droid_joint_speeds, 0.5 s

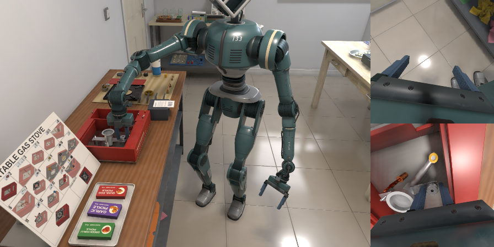R joints 73 31 -84 54 79 -79 -3, 594 -274 861, 1 -1 -100, -45 89 -1, 33. L joints -11 18 -1 34 -63 25 -123, 224 371 468, 51 -17 -84, -35 -94 -2, 110. Torso joints 433. Base. Camera 1351 566 1618, -71 -46 -53, -54 84 -1

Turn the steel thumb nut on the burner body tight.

[0.05, 0.01, -0.10, 0.01, 0.07, 0.04, -1.97, 0.70, 0.00, 0.00, 0.00, 0.00, 0.00, 0.00, 0.00, 0.00, 0.000, 0.000, 0.000, 0.000]
